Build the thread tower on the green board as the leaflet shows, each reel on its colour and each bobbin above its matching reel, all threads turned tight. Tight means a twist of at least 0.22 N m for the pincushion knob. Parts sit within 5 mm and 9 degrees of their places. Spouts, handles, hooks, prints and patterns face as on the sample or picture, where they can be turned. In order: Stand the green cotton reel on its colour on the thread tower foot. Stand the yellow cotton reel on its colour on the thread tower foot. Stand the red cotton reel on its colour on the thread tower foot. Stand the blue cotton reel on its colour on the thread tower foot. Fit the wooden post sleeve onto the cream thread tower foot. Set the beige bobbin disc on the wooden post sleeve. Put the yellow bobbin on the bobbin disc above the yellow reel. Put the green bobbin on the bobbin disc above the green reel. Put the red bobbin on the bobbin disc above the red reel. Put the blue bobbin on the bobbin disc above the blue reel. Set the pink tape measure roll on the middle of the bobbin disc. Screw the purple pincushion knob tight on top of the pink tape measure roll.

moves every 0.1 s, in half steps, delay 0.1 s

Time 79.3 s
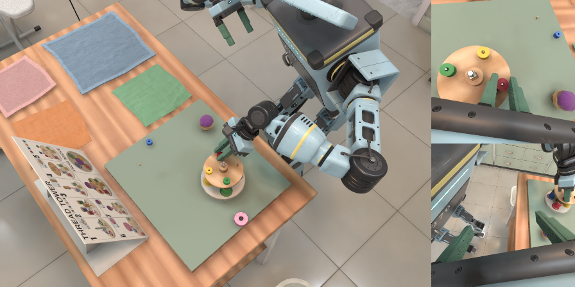C560 R529737491550565443445473421110e485760570 L509775402442579484472500596019e606737369

L500500500500500500507
L500500500
hold
hold
hold
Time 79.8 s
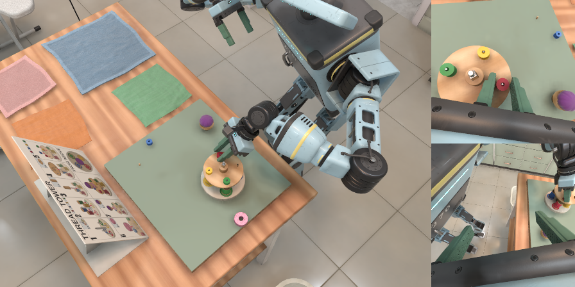C560 R529737491550565443445473421110e485760570 L509775401442579484472500596026e606737369

hold
L500482500
L496464501
L471466511
L446480524500502500512e443480516
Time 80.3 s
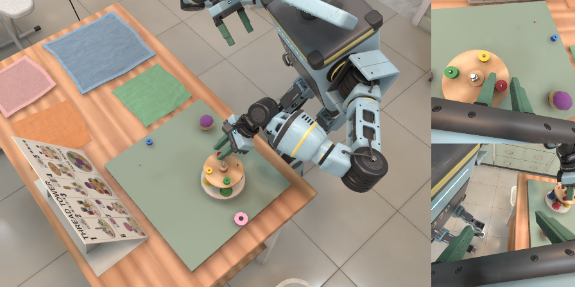C560 R529737491550565443445473421110e485760570 L507770402441579484472499596026e603735370

L421500534500506503500e426486523
L406518540500510503500e418498529
L401532543500514503500e416508533
L401530543499516506500
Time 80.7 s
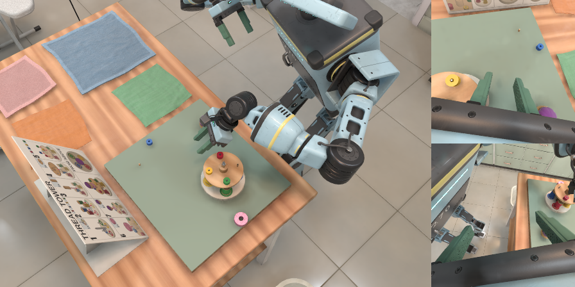C560 R529738491550565443445473421110e485760570 L488772410440579488479499598038e586733376

L401532543499518506500
L401536543499518506500
L404538541499516506500
L407540542499512506500
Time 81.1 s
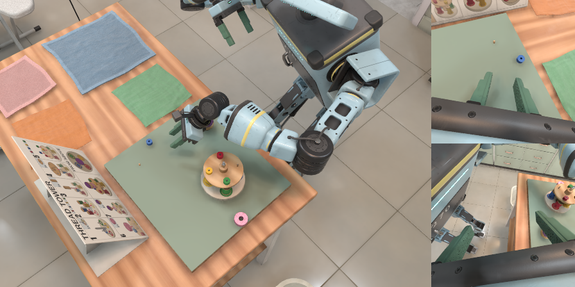C560 R529738491550565443445473421110e485760570 L466780420436577495491499600038e569738386

L418536536500508503500
L432534529500506503500
L454528518
L475520510
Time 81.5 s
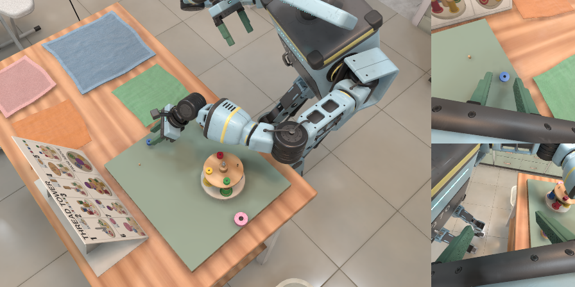C560 R529738491550565443445473421110e485760570 L452787426435576498496499600038e558744396

L491510504
hold
hold
L492516499
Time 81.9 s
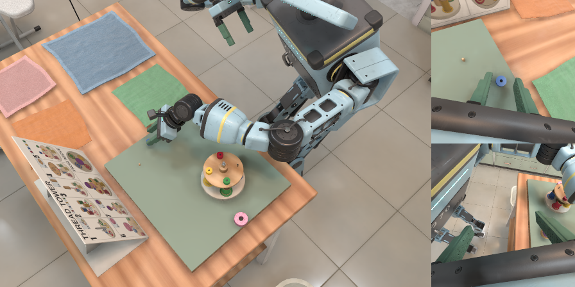C560 R529737491550565443445473421110e485760570 L450789427434575498496500600038e557745397

L486530498
L487532499e493510510
L492522499
L497514500
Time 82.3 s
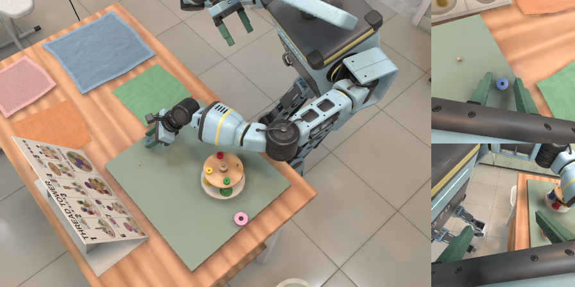C560 R529737491550565443445473421110e485760570 L448794426434575498496499600038e555747399

L500510500
L500504500
hold
L500500500500500500473
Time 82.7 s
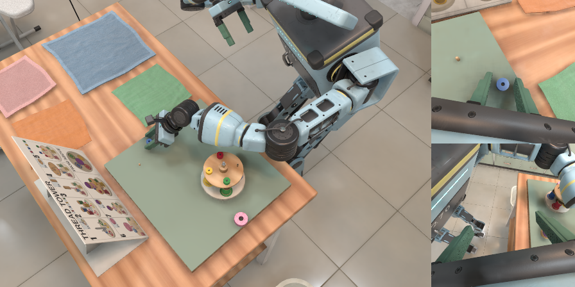C560 R529738491550565443445473421110e485760570 L448796426434575497496500600038e555748399

hold
hold
hold
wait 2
L510486500
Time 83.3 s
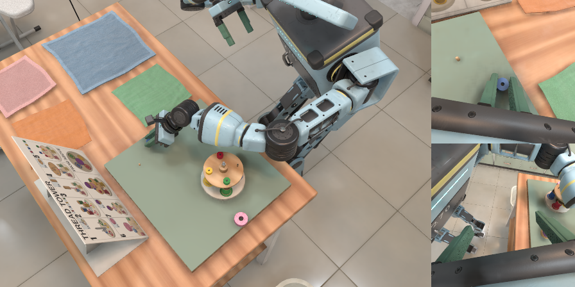C560 R529737491550565443445473421110e485760570 L448796426434575497496500600020e555748399

L522472499
L541460495500498500500
L559456490
L576454486500498500500
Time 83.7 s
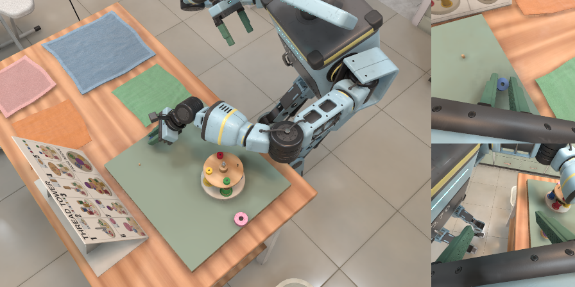C560 R529737491551565443445473421110e485760570 L454789426434575497495500600020e561743393

L587454480502496499500
L590458475502496499500
L591460472e573472451
L588464469499496498500
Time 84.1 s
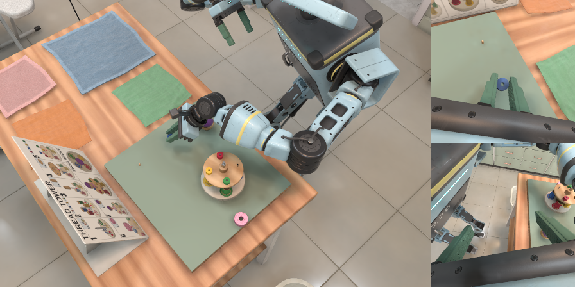C560 R529737491551565443445473421110e485760570 L473780421434575496493499600020e576738381

L589464466
L588466462502496499500
L588468457
L587470453500496500500
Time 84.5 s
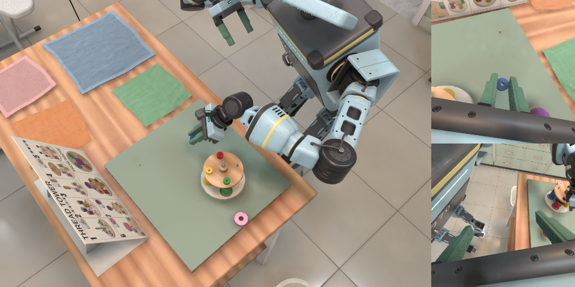C560 R529737491551565443445473421110e485760570 L492772414434575494490499599020e594735373

L586474451e595496474
L585478447499498498500e598502479
L581482445500496497500e598508489
L571494447e587512492
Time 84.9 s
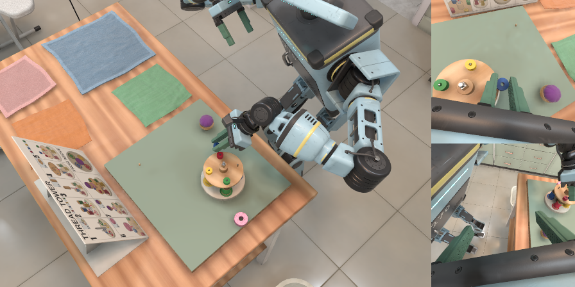C560 R529737491550565443445473421110e485760570 L511766403434575492488500599020e615736368

L555504453500498500500
L537510466
L524520478
L511518487
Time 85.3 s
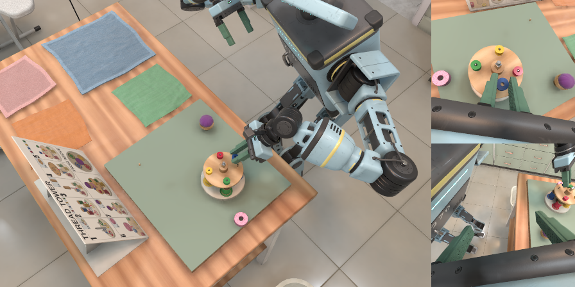C560 R529737491550565443445473421110e485760570 L522767394434575491486500599020e628739368

L502512496500498500500
L500506500
hold
hold
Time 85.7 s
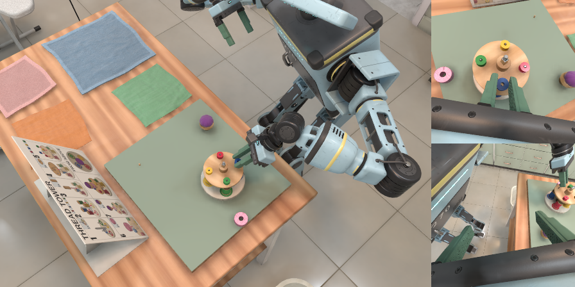C560 R529738491550565443445473421110e485760570 L523770393435575491485500599020e628740368

hold
L500502500
L500504500
L500506500
L500510500
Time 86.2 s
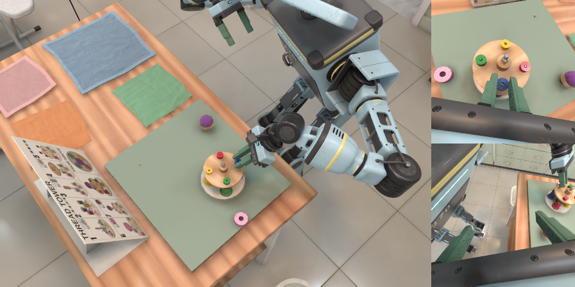C560 R529737491550565443445473421110e485760570 L523770393435575491486500599020e628740368

L500512500
L500512500
L500510500
L500512500
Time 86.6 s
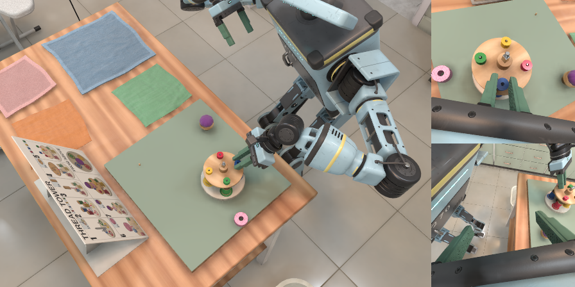C560 R529737491550565443445473421110e485760570 L522773393435575491486500599020e629741368

L500512500
L500510500
hold
hold
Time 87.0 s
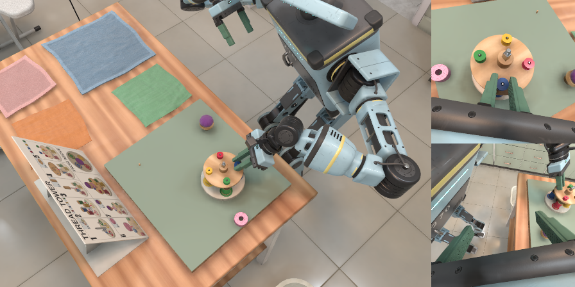C560 R529737491550565443445473421110e485760570 L522775393435575491486500599020e629742368

L500500500500500500510
L500500500500500500507
hold
hold
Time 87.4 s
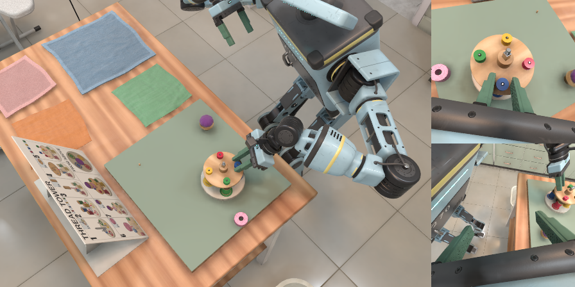C560 R529737491550565443445473421110e485760570 L522775393435575491486500599027e629742368

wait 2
L512488499500498500500
L522476497500494500500
L534464486500492497500
L538462468500490497500
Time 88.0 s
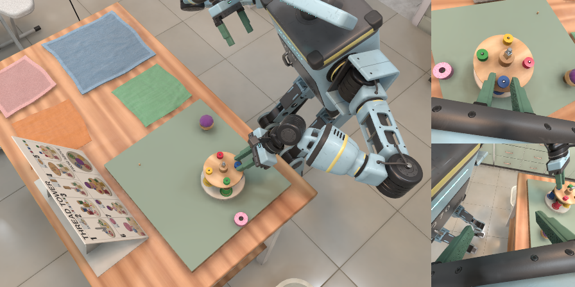C560 R529737491550565443445473421110e485760570 L526772392435575489483500598027e632741368

L530478439502486499500
L516502415500484497533
L501524408500484497500
L491538411500484497500
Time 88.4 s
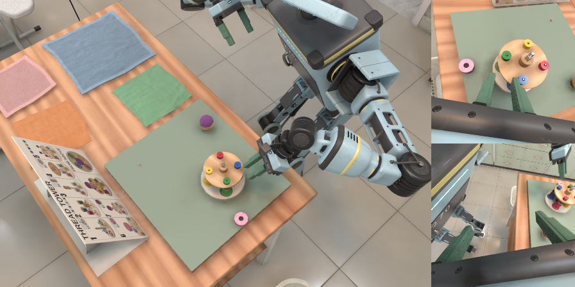C560 R529737491550565443445473421110e485760570 L531768378438576483473500596042e638743369

L487548416499486498500
L485552427500486500500
L488556442500486500500
L491554460499488498500e492502496
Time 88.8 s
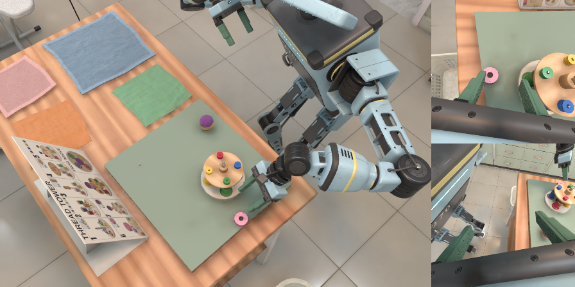C560 R529737491550565443445473421110e485760570 L529778362441577477463499593060e638744369

L495544476499492498500
L499526491500496500500
L502514499500498500500
hold
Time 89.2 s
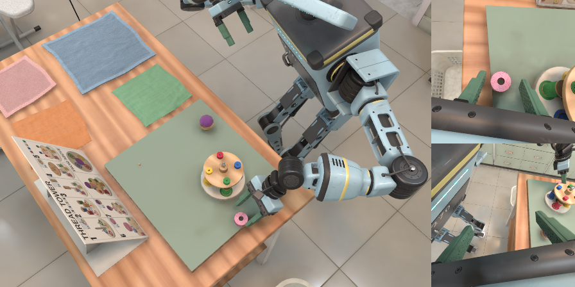C560 R529737491550565443445473421110e485760570 L528787356443578473458500591060e636745368

hold
hold
L493516497
L488532494
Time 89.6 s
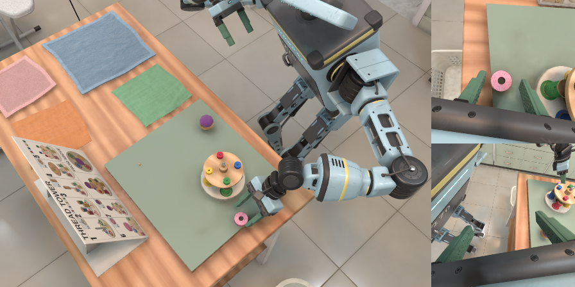C560 R529737491550565443445473421110e485760570 L527789356443578473457500590060e635746368

L488536494
L493528497
L497516500
L500508500
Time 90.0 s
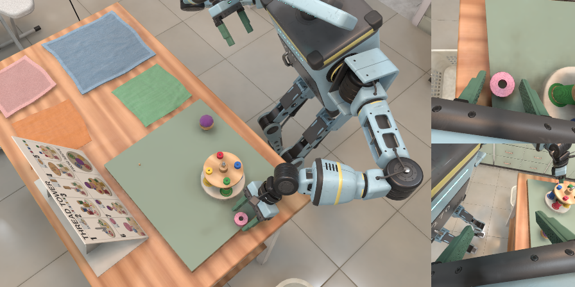C560 R529738491550565443445473421110e485760570 L525795355443578473458500591060e634747368

L500504500
hold
hold
L500500500500500500473
hold
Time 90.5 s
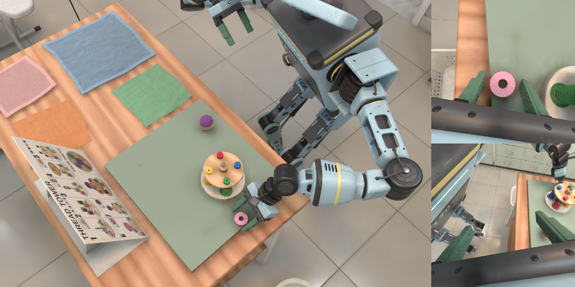C560 R529737491550565443445473421110e485760570 L525796355443578473457500591060e634747368

hold
hold
hold
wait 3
L500482500
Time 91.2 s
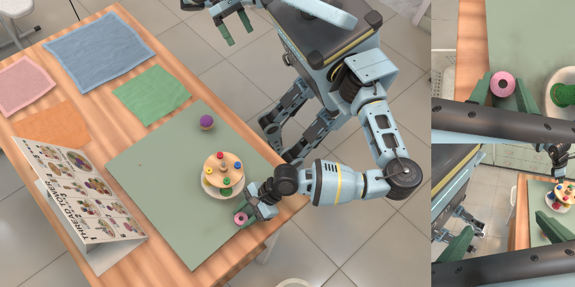C560 R529737491550565443445473421110e485760570 L525796355443578473457500591041e634747368

L500462503
L497440507
L495428513500502500500
L489416525
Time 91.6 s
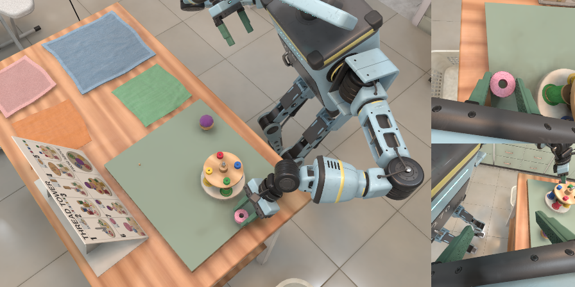C560 R529737491550565443445473421110e485760570 L525786356443577473458500591041e633745368

L483412539500502500500e476472497
L478422555500504500500e465470495
L473432569e456472500
L470448578500502500500e450470501
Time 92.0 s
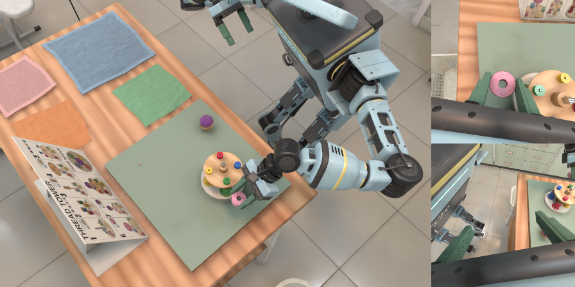C560 R529738491551565443445473421110e485760570 L521768366442577475460500592041e626739368

L466456583500502500500
L467474578500502500500
L471488567500502500500
L480500551500502500500
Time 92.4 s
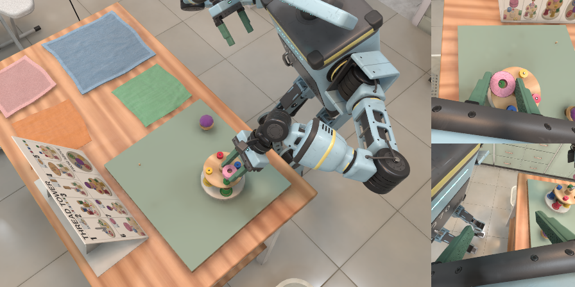C560 R529737491550565443445473421110e485760570 L514760383442577476461500592041e615734368

L487506536
L492510520
L497510507
L500506500500502500500
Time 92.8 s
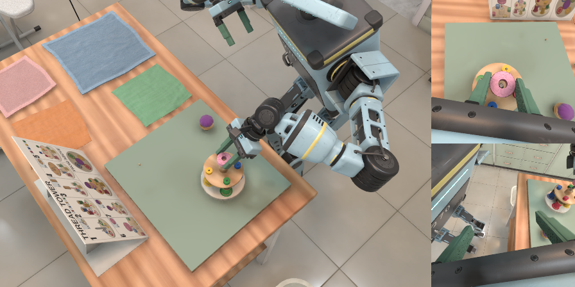C560 R529737491550565443445473421110e485760570 L511762390442578476462500592041e611733369

L500502500
hold
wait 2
L500502500
L500506500
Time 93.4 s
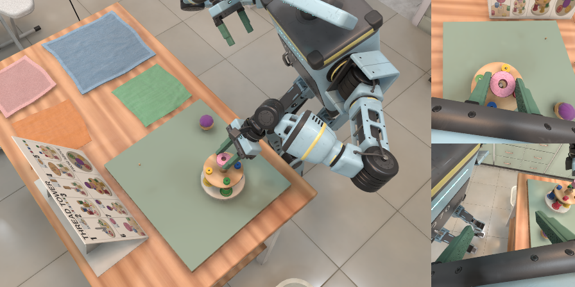C560 R529737491550565443445473421110e485760570 L511762390441577476462500593041e611734369

L500510500
L500512500
L500512500
L500512500
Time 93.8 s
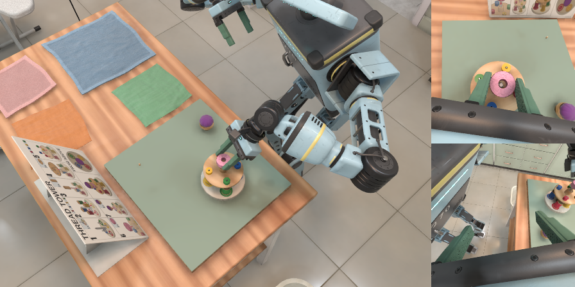C560 R529738491550565443445473421110e485760570 L511764390441578476462500593041e611735369

L502512499
L502512499
L500510500
L500510500
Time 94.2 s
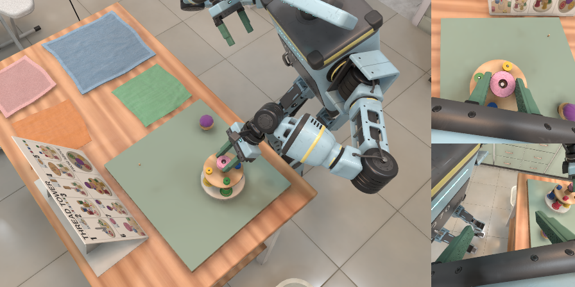C560 R529737491550565443445473421110e485760570 L512767390441578476462500593041e612736368

L500512500
L500512500
L500510500
L500506500
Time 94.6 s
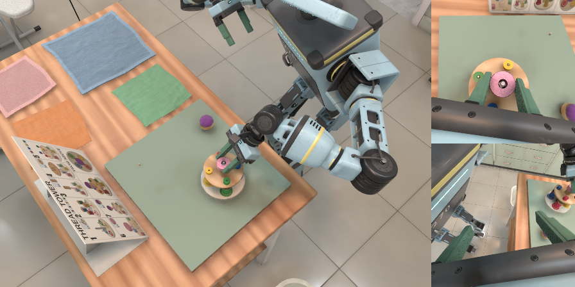C560 R529737491550565443445473421110e485760570 L511769390441577476462500593041e612737368

hold
hold
L500500500502500499510
L500500500502500499507
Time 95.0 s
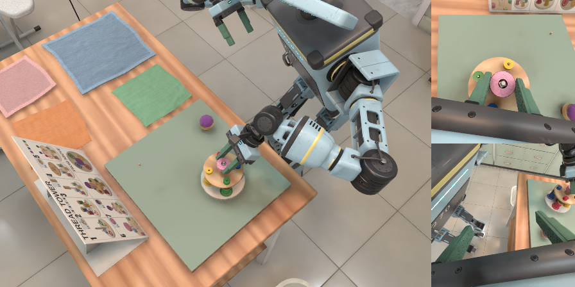C560 R529737491550565443445473421110e485760570 L512770390442578477462500593042e612737368

hold
hold
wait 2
L500484500e500488500
L500464503e496480505
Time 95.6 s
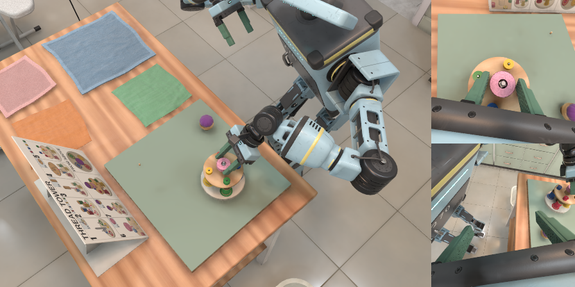C560 R529737491551565443445473421110e485760570 L512769390442578477462499593048e612736368

L494450516500498500500e483472507
L492452533502496496500
L483468556507490490500
L481496573513484484520
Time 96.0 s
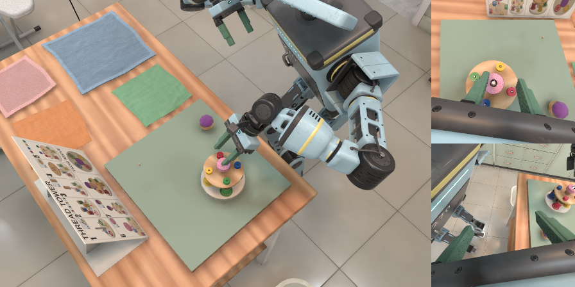C560 R529737491550565443445473421110e485760570 L510759397445580477459498591048e604730371

L482514574515482480500
L486520564517480478500
L491522556518480477500
L491522553518480477500e442484532
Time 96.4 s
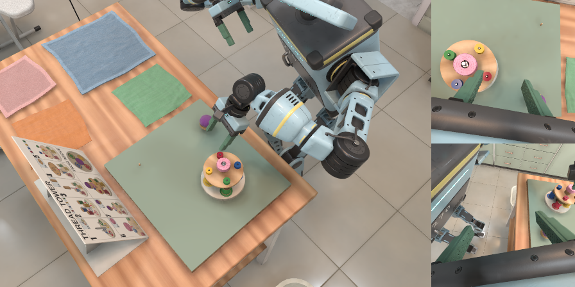C560 R529737491550565443445473421110e485760570 L506763412462591481445495584068e588726377

L491522553517480478500e444488532
L491522553517478478500
L489524554518478477500
L489528557518480477500
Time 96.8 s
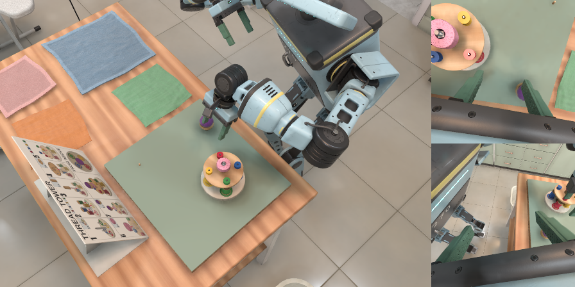C560 R529737491550565443445473421110e485760570 L504768423481598489432495573068e576725384

L486530564517480478500
L485534569515482480500
L484536568513486484500
L486536559509490489500
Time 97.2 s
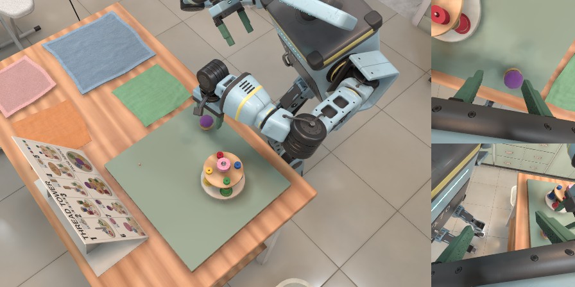C560 R529738491550565443445473421110e485760570 L501776438497600499422498563068e564729393

L489528540
L493522522502498499500
L499510508
L500504503
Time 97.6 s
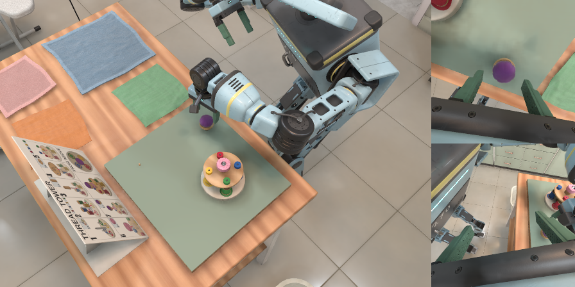C560 R529737491550565443445473421110e485760570 L500780444500600501421499561068e560731396

hold
hold
L500532500
L499560498
L499564498
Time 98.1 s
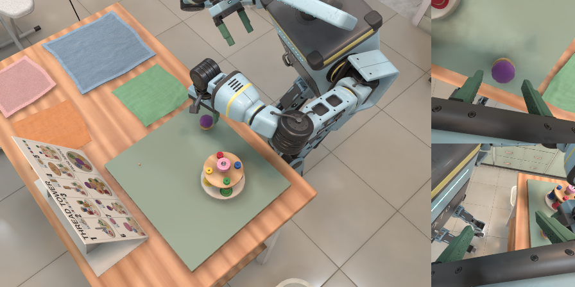C560 R529737491550565443445473421110e485760570 L499785444500600501421499561068e560734395

L498550501
L498534501
L500518500
L500508500
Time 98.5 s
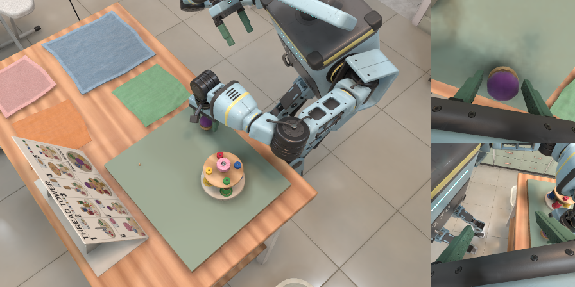C560 R529738491550565443445473421110e485760570 L499794444500600501421499561068e559738395

hold
hold
L500500500500500500473
hold
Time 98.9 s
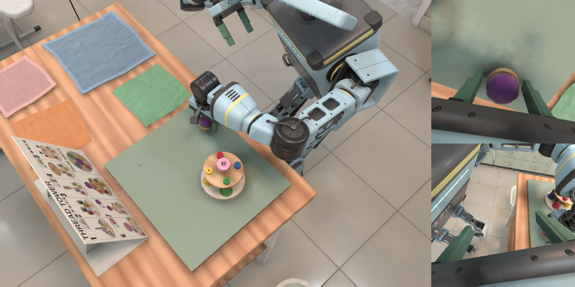C560 R529737491550565443445473421110e485760570 L499795444500600501421499561068e559739395

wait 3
L500500500500500500491
hold
hold
L502486496500494500500e504482499
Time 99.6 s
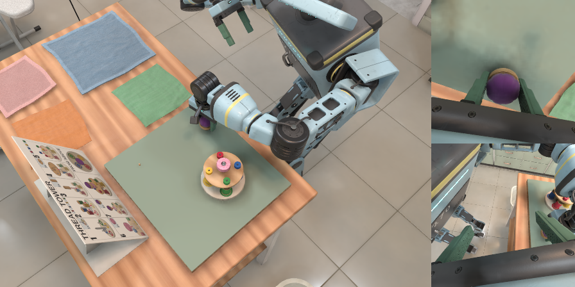C560 R529737491550565443445473421110e485760570 L499795444500600501421499561049e559739395

L504470488500486500500e509474496
L507456475500480500500e518478484
L511452460500472500500e525482477
L513444446500466500500e531474475
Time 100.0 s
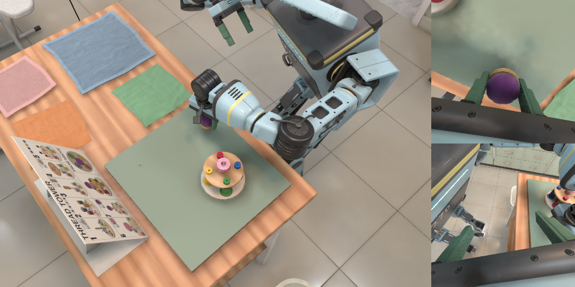C560 R529738491551565443445473421110e485761570 L501787439500600501412499548049e563734392

L516436440500464500500
L518446436500464500500
L517448434500462500500
L517448431500462500500
